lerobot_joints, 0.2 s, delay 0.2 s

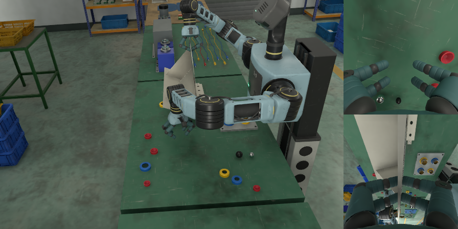R joints 91 78 -54 112 121 -113 -135, 361 -300 309, -1 30 -96, -100 -3 0, 0, tips 19 -5 107, 19 8 107, -19 5 107, -19 -8 107. L joints 98 20 -107 97 -84 75 92, 442 28 54, -1 0 -100, 95 31 -1, 41, tips 19 29 113, 19 -28 113, -19 -28 113, -19 29 113. Torso joints 685. Base. Camera 435 1103 889, 3 -83 -56, -100 1 -6
{"right_j1.pos": 91.5, "right_j2.pos": 77.5, "right_j3.pos": -53.8, "right_j4.pos": 111.9, "right_j5.pos": 120.7, "right_j6.pos": -112.8, "right_j7.pos": -135.4, "right_grip.pos": 0, "right_thumb_x.pos": 18.6, "right_thumb_y.pos": -4.8, "right_thumb_z.pos": 107.2, "right_index_x.pos": 18.6, "right_index_y.pos": 7.6, "right_index_z.pos": 107.1, "right_middle_x.pos": -18.6, "right_middle_y.pos": 5.0, "right_middle_z.pos": 107.1, "right_ring_x.pos": -18.6, "right_ring_y.pos": -7.5, "right_ring_z.pos": 107.3, "left_j1.pos": 97.8, "left_j2.pos": 20.1, "left_j3.pos": -107.2, "left_j4.pos": 96.6, "left_j5.pos": -83.8, "left_j6.pos": 74.9, "left_j7.pos": 92.3, "left_grip.pos": 37, "left_thumb_x.pos": 18.6, "left_thumb_y.pos": 28.6, "left_thumb_z.pos": 113.2, "left_index_x.pos": 18.6, "left_index_y.pos": -28.5, "left_index_z.pos": 112.7, "left_middle_x.pos": -18.6, "left_middle_y.pos": -28.1, "left_middle_z.pos": 112.6, "left_ring_x.pos": -18.6, "left_ring_y.pos": 28.5, "left_ring_z.pos": 112.7, "t1.pos": 685.5, "forward.pos": 0.0, "left.pos": 0.0, "turn_left.pos": 0.0}

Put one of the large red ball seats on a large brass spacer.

{"right_j1.pos": 91.6, "right_j2.pos": 77.5, "right_j3.pos": -53.7, "right_j4.pos": 111.9, "right_j5.pos": 120.8, "right_j6.pos": -112.9, "right_j7.pos": -135.4, "right_grip.pos": 0, "right_thumb_x.pos": 18.5, "right_thumb_y.pos": 4.8, "right_thumb_z.pos": 100.4, "right_index_x.pos": 18.6, "right_index_y.pos": -9.3, "right_index_z.pos": 86.2, "right_middle_x.pos": -18.6, "right_middle_y.pos": -11.9, "right_middle_z.pos": 85.1, "right_ring_x.pos": -18.6, "right_ring_y.pos": 6.6, "right_ring_z.pos": 97.9, "left_j1.pos": 93.2, "left_j2.pos": 14.7, "left_j3.pos": -106.2, "left_j4.pos": 71.4, "left_j5.pos": -82.2, "left_j6.pos": 76.5, "left_j7.pos": 68.1, "left_grip.pos": 37, "left_thumb_x.pos": 18.5, "left_thumb_y.pos": 28.8, "left_thumb_z.pos": 113.3, "left_index_x.pos": 18.6, "left_index_y.pos": -28.8, "left_index_z.pos": 112.8, "left_middle_x.pos": -18.6, "left_middle_y.pos": -29.2, "left_middle_z.pos": 113.0, "left_ring_x.pos": -18.6, "left_ring_y.pos": 28.3, "left_ring_z.pos": 112.8, "t1.pos": 685.5, "forward.pos": -0.1, "left.pos": -0.2, "turn_left.pos": 0.0}
